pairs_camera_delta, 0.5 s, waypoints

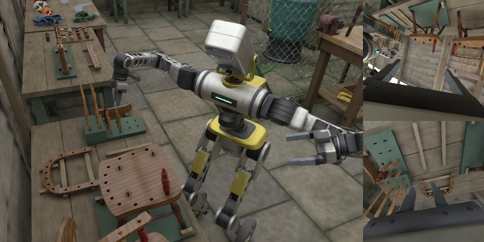R -313 -97 1426, -23 84 49, 38 55 -75, 40. L 353 92 946, -93 14 34, -21 56 -80, 110. Base. Camera 1089, 3 -81 -58

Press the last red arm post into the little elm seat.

R: position x=-95 y=-32 z=+175 rotation rx=-0.2 ry=-0.9 rz=+1.2 | L: position x=+0 y=+0 z=+0
